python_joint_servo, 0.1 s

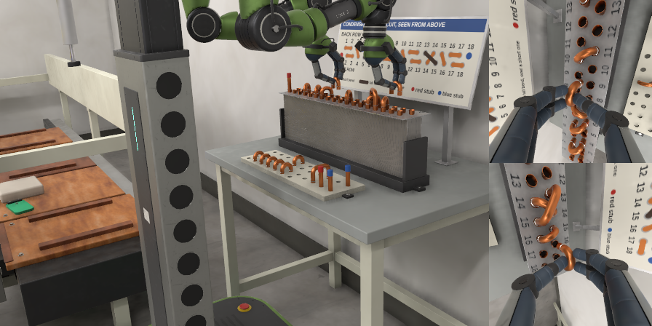R joints -1 -5 110 0 -110 -2, 493 -211 285, 56 3 -83, 83 5 56, 6, tips 0 -12 145, 12 12 146, -12 11 146. L joints -26 1 102 5 -112 25, 482 44 274, 50 -3 -86, -86 3 -50, 6, tips 0 11 145, 12 -12 147, -12 -12 147. Torso joints 834. Base. Camera -520 -1291 522, 43 86 -29, 88 -46 -7
right.servo_j([-0.018, -0.093, 1.922, -0.005, -1.927, -0.042])
right.gripper.move(0.006)
right.move_thumb(0.000, -0.012, 0.145)
right.move_index(0.012, 0.012, 0.146)
right.move_middle(-0.012, 0.011, 0.146)
left.servo_j([-0.458, 0.025, 1.776, 0.084, -1.952, 0.440])
left.gripper.move(0.006)
left.move_thumb(0.000, 0.011, 0.145)
left.move_index(0.012, -0.012, 0.147)
left.move_middle(-0.012, -0.012, 0.147)
torso.move(0.834)
base.move(0.000, 0.000, 0.000)

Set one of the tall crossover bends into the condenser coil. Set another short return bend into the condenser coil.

right.servo_j([-0.012, -0.082, 1.827, -0.005, -1.851, -0.002])
right.gripper.move(0.000)
right.move_thumb(0.000, -0.004, 0.141)
right.move_index(0.012, 0.005, 0.143)
right.move_middle(-0.012, 0.004, 0.143)
left.servo_j([-0.458, 0.082, 1.658, 0.092, -1.911, 0.488])
left.gripper.move(0.000)
left.move_thumb(0.000, 0.002, 0.142)
left.move_index(0.012, -0.003, 0.143)
left.move_middle(-0.012, -0.004, 0.144)
